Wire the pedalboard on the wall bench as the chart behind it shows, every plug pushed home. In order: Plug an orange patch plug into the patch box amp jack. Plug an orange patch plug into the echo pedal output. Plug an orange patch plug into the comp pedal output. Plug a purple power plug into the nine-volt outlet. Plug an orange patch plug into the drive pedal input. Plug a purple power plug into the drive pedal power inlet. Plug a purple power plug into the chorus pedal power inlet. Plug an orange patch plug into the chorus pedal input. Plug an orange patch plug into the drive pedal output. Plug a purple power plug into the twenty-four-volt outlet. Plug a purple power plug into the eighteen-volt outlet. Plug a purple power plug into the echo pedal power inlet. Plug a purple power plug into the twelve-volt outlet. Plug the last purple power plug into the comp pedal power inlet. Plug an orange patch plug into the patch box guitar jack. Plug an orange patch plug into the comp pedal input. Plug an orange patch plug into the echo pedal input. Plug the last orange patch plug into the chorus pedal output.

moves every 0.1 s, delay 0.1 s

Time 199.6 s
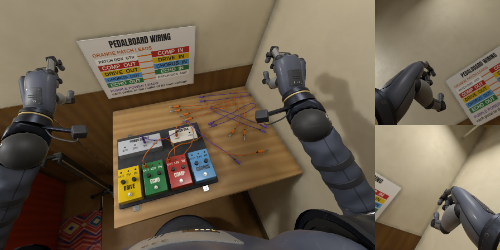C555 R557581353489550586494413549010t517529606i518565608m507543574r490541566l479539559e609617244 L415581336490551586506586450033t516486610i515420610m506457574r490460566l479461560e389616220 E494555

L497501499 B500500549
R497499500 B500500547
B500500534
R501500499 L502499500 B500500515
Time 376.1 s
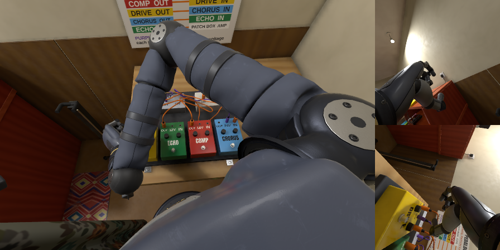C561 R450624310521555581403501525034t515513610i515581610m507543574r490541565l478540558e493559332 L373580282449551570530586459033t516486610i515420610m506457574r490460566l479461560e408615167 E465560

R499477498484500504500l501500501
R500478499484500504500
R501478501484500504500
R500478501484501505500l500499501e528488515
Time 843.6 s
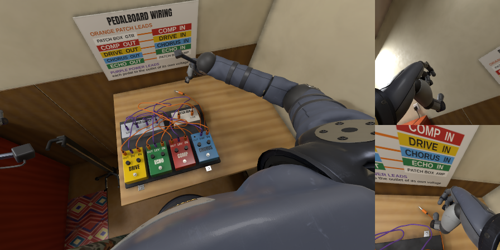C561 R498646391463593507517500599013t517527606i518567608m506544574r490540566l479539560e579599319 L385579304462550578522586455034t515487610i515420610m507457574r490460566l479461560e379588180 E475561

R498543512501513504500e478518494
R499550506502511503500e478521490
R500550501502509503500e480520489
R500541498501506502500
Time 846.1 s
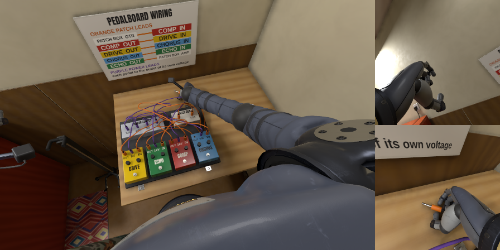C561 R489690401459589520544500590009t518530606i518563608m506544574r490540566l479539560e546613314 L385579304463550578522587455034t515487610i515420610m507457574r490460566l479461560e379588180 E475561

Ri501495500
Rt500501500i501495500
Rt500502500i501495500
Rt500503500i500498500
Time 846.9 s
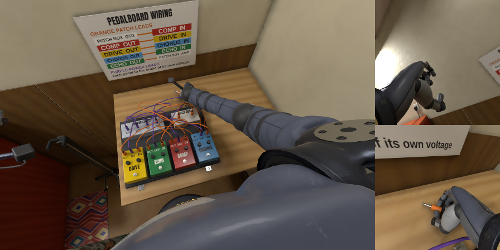C561 R489690401459589520544500590003t518533606i518558607m506544573r490540565l479539558e546614314 L385579304463550578522586455034t515487610i515420610m507457574r490460566l479461560e379588180 E475561

Rm500500497r500500497l501501497
Rm500500497r500500497
Rm500500497r500500497
Rm500500497r500500497l500500498
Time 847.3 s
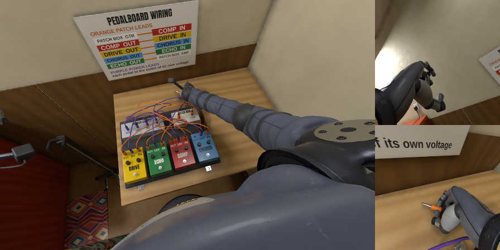C561 R489690401459589520544500590002t518534606i519558608m506544569r490540561l479540555e546614314 L385579304463550578522587455034t515487610i515420610m507457574r490460566l479461560e379588180 E475561

R500499500t501508496i502491495m500500497l500500498
R500496500t502515492i503485491r499501498
R501488501m500501498l500501498
R502479500t501510495i501489494m500501497r500501498
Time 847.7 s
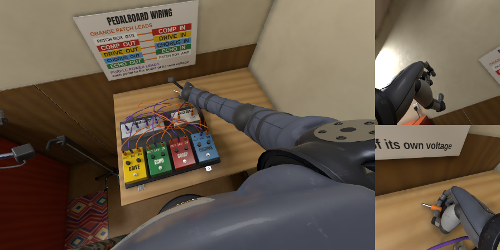C561 R489689401459589520544500590001t518534606i519557607m506544566r490541558l479540553e546614314 L385579304463550578522586455034t515487610i515420610m507457574r490460566l479461560e379588180 E475561

R504472499t501509496i502491496r500501498e522495505
R505469498l500501499
R504475498499500500500t501511495i502489494r500501499
R502489499t501513493i502487492r500501499
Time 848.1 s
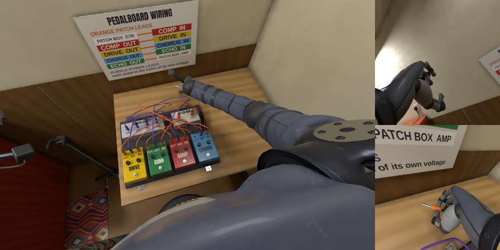C561 R491677400459589520544500590002t518534606i520557608m506545563r490542557l478542551e555612315 L385579304463550578522587455034t515487610i515420610m507457574r490460566l479461560e378588180 E475561

hold
Rt501509495i502491495r499501499
hold
hold
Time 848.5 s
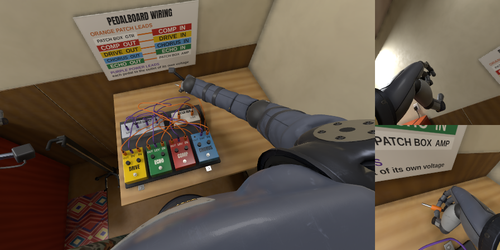C561 R491676400459589519544501590002t518534606i519557608m506545563r490543556l478542551e557611315 L385579304463550578522586455034t515487610i515420610m507457574r490460566l479461560e379588180 E475561

R501489492500497498500
R503477484499493495500
R505467477498490493500t501510495i501490494
R506462471497489491500t501512494i502488493e531486505
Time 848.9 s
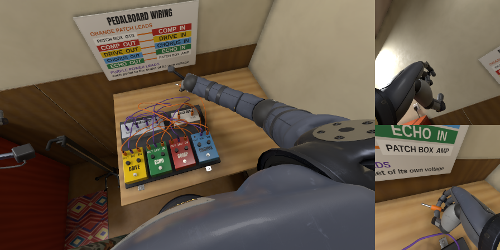C561 R492669395463591516538499592002t518534606i519557608m506545563r489543556l478542551e562611315 L385579304463550578522586455034t515487610i515420610m507457574r490460566l479461560e379588180 E475561

R506460469497488490500t502514492i503486491e530482506
R506461469497486490500t502516491i503484490
R505466471497485489500t503518490i504483489
R505473474497485489500t503520488i504481487
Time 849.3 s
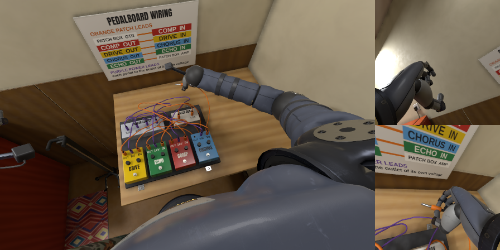C561 R495652382474596507520498598002t518534606i519557608m506545563r489543556l478542551e574604317 L385579304463550578522587455034t515487610i515420610m507457574r490460566l479461560e379588180 E475561

R504481477498486489500
R504488480499486488500
R503494483499485488500
R502498485500485489500t502518490i504483489
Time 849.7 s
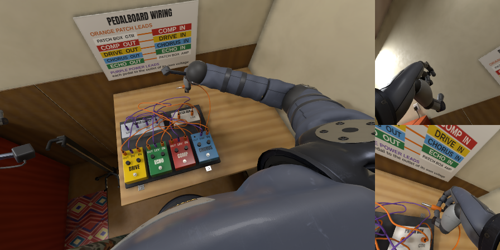C561 R498645372490599502498498600001t518534606i519556608m506545563r489543556l478542551e579598319 L385579304463550578522587455034t515487610i515420610m507457574r490460566l479461560e379588180 E475561

R502500485501486489500t502514493i503486492m500501499
R502499486501486489500t501509495i502490494r500501499l500500499
R502500486501486489500i502491495
R502500485502486489500e504493503
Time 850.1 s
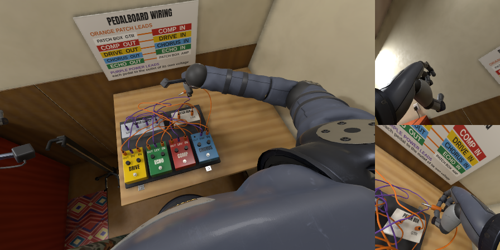C561 R500645366507600503476498597002t518534606i518557608m506546562r490543555l478542550e581596320 L385579304463550578522586455034t515487610i515420610m507457574r490460566l479461560e379588180 E475561

R502500485504486490500l500500501e504493503
R503500485504486490500
R503500485504486490500
R502499485505486490500
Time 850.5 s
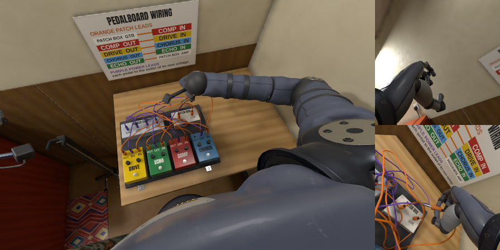C561 R501645359522597513453498588002t518534606i519557608m506546562r490544555l477542551e583593321 L385579304462550578522586455034t515487610i515420610m507457574r490460566l479461560e379588180 E475561

R502500485506485490500
R502500485506485491500
R502500485506486492500
R503500485507486492500
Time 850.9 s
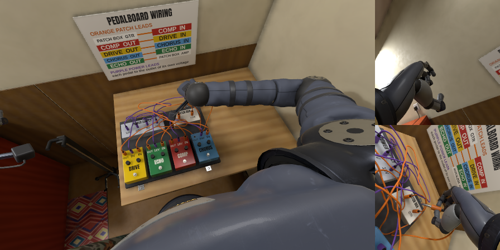C561 R503644354530592526437498577002t518534606i519557608m506546562r490544555l477542551e584592321 L385579304463550578522587455034t515487610i515420610m507457574r490460566l479461560e379588180 E475561

R503500484508486492500
R502500484508486492500
R502500484508486493500
R503500485509486493500
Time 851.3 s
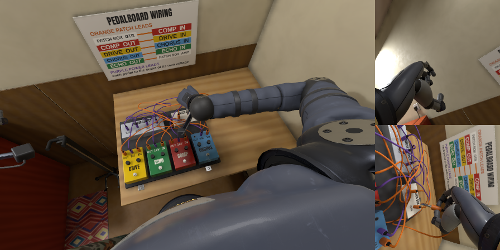C561 R504644347532583546420498560002t518534606i519557608m506546562r490544555l477542551e587592319 L385579304463550578522586455034t515487610i515420610m507457574r490460566l479461560e379588180 E475561

R504501485509486494500
R503501484509486494500
R503500484509486495500
R503500485510486495500e510496495
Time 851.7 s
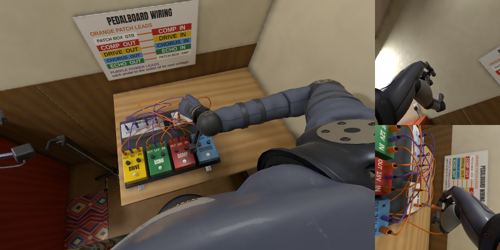C561 R505644341527572564409498541002t518534606i519557608m506546562r490544555l477542551e591592317 L385579304463550578522586455034t515487610i515420610m507457574r490460566l479461560e378588180 E475561

R503501485511486496500e510496495
R504501485511486497500
R504501484510486498500
R504502485510486498500
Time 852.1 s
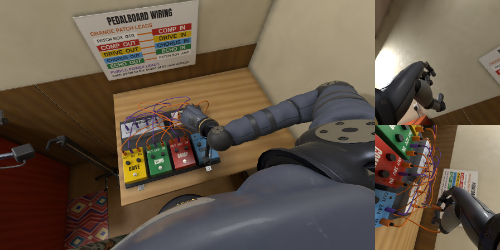C561 R506643334515559579402498520002t518534606i519557608m506546562r490544555l477542551e596590314 L385579304463550578522586455034t515487610i515420610m507457574r490460566l479461560e379588180 E475561

R503507486511486498500
R503515488511486498500
R502525490510487498500
R502533493509488499500
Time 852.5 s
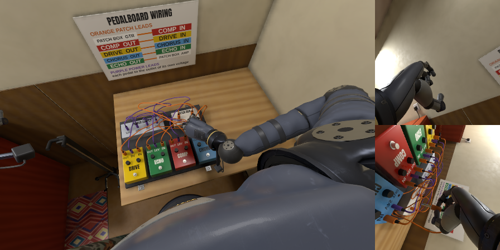C561 R507648330501547588400499501002t518534606i519557608m506546562r490544555l477542551e600590311 L385579304463550578522587455034t515487610i515420610m507457574r490460566l479461560e378588180 E475561

R501533496507491500500e496510497
R501527498504494500500e493509500
R500515500t501510495i501489493m500499501r500500501
R500505500t501509496i501490494
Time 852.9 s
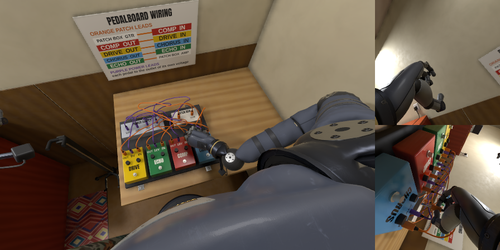C561 R507660328490539592401500489002t518534606i518557608m506545562r490544555l477542551e598594309 L385579304462550578522586455034t515487610i515420610m507457574r490460566l479461560e378588180 E475561

R500500500500500500500
Rl501500500
R500500500
R499501500
R498503500
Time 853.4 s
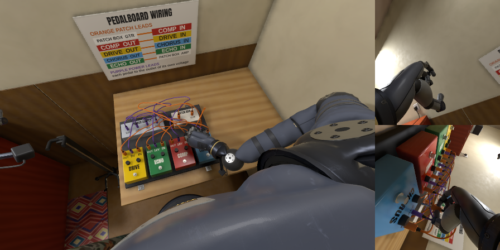C561 R507660328490539592401500489002t518534606i518557608m506545563r490544556l478542551e598595309 L385579304462550578522587455034t515487610i515420610m507457574r490460566l479461560e378588180 E475561

R498504500
R498505500
hold
hold
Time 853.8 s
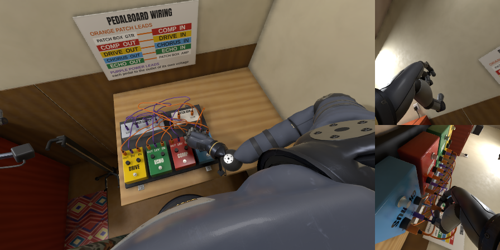C561 R506662328490539592401500489002t518534606i518557608m506545563r490544556l478542551e597596309 L385579304463550578522586455034t515487610i515420610m507457574r490460566l479461560e378588180 E475561

hold
R501502500
R501504500
R500505499
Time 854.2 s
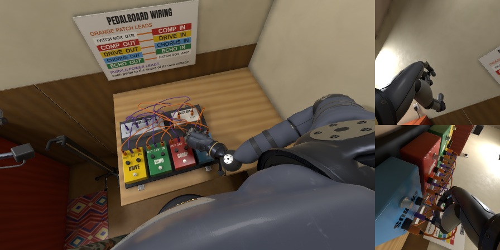C561 R506663328490539592401500489002t518534606i518557608m506545563r490544556l478542551e597596309 L385579304463550578522586455034t515487610i515420610m507457574r490460566l479461560e378588180 E475561

R500504499
R500503500t501511494i502489494
Rt502513493i503487492
Rt502515492i503485491
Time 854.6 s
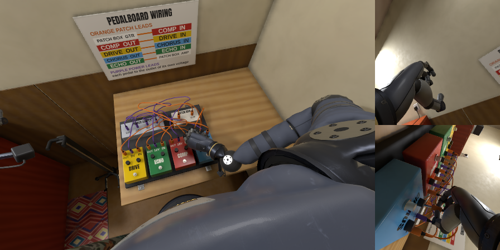C561 R506664328490539592401499489002t517534606i518557608m506545563r490544556l478542551e596597309 L385579304462550578522587455034t515487610i515420610m507457574r490460566l479461560e378588181 E475561

Rt503517491i504484490
Rt503520488i504481487
R501498500t503521488
R501495500
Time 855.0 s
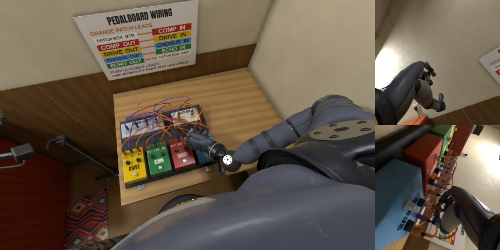C561 R506663328490539591401500489001t517534606i519557608m506545563r490544556l478542551e597597309 L385579304463550578522587455034t515487610i515420610m507457574r490460566l479461560e378588181 E475561

R499495502t503519489i504482488
R499498502t503515492i503485491m500501499r500500499l500500499
R499500502t502510495i502489494
R499500502
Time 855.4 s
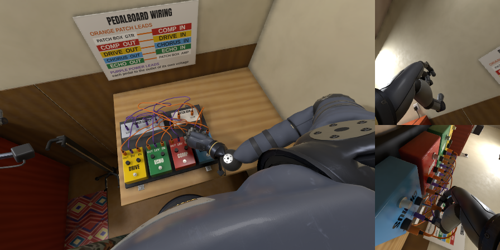C561 R506662329490539592401500489002t517534606i518557608m506545562r490543556l478542551e597596309 L385579304463550578522586455034t515487610i515420610m507457574r490460566l479461560e378588180 E475561

R499500502
hold
Rt501511494
Rt501513493i502487492m500499501r500500501l501500501
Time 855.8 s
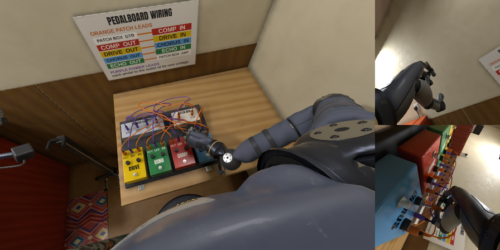C561 R506662329490539592401500489002t518534606i519557608m506546562r490543555l478542550e597596309 L385579304462550578522587455034t515487610i515420610m507457574r490460566l479461560e378588180 E475561

Rt502516491i503484490
R500501500t502518489i503482488
R500502499t502520488i503481487
R500502499t502516491i503484490m500501499r500500499l500500499
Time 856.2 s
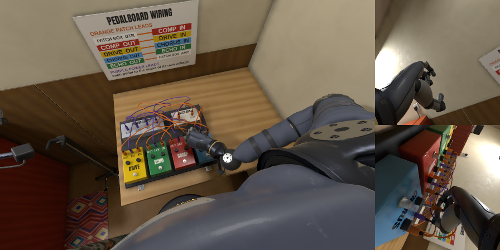C561 R506663329490539592401500489001t517534606i519556608m506545563r490543556l478542551e597596309 L385579304462550578522587455034t515487610i515420610m507457574r490460566l479461560e378588180 E475561

R500503500t502512494i502488493
R500504500t502511494i502489494
R500504500t502513493i502487492
R500504500t502516492i501485491
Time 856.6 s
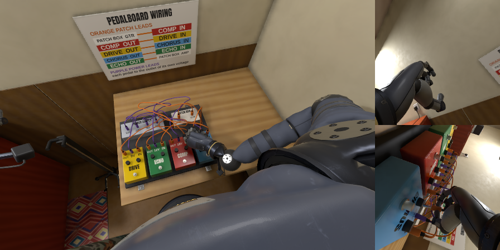C561 R505663329490539592401499489002t517534606i520557608m506546562r490543555l478542550e596597309 L385579304462550578522587455034t515487610i515420610m507457574r490460566l479461560e378588181 E475561

Rt503518490i502483489m500499501
Rt504519489i503482488l501500501
Rt505521487i504480486
hold
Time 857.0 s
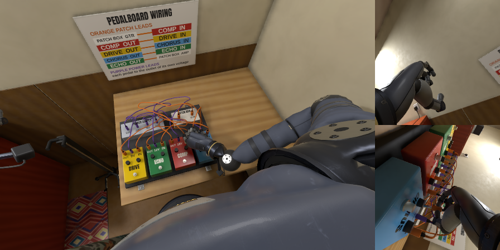C561 R505664329490539592401499489001t516534606i519556608m506545563r490543555l478542551e596597309 L385579304462550578522587455034t515487610i515420610m507457574r490460566l479461560e378588181 E475561

hold
Rt505521487
R500501501
R500498501
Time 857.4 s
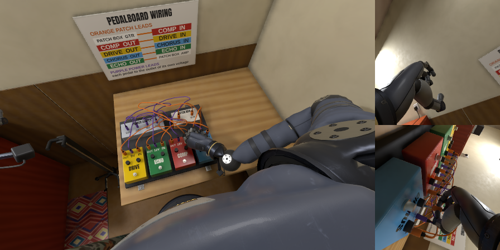C561 R505664329490539592401500489001t515534606i518556608m506545563r490543555l478542551e596597309 L385579304462550578522587455034t515487610i515420610m507457574r490460566l479461560e378588181 E475561

R501494501
R501494500
R502498497t503517490i504484490m500501499
R503501496t502513493i502488493l500500499
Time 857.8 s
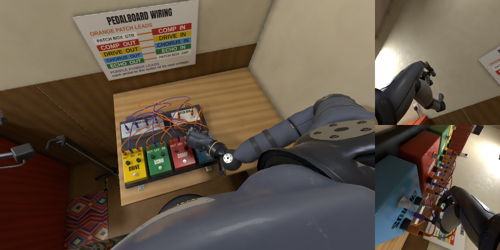C561 R506662329490539592401500489001t517534606i519556608m506545563r490543555l478542551e597596309 L385579304463550578522586455034t515487610i515420610m507457574r490460566l479461560e378588180 E475561

R503501497t502510495i502490495
hold
hold
R500500500
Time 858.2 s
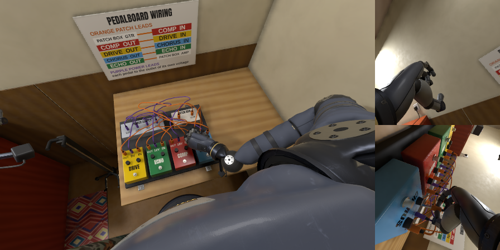C561 R507662328490539592401500489002t517534607i519556608m506546562r490543555l478542550e598596308 L385579304462550578522587455034t515487610i515420610m507457574r490460566l479461560e378588180 E475561

hold
hold
hold
R499501499
hold
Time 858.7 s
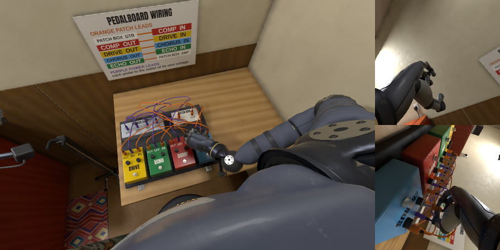C561 R507663327490539592401500489002t517534607i519556608m506546562r490543555l478542550e597596308 L385579304462550578522587455034t515487610i515420610m507457574r490460566l479461560e378588180 E475561

R499502499
R500502500t500511495i502489494m500499501l500500501
R500503500
R500503500
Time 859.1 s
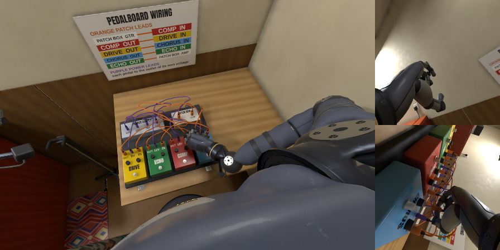C561 R507663327490539592401500489002t517534607i519556608m506545562r490543555l478542550e597597308 L385579304463550578522586455034t515487610i515420610m507457574r490460566l479461560e378588180 E475561

R500503500
Rt502512494i502487492
R501502500t502514492i502485490
Rt503516491i503483489
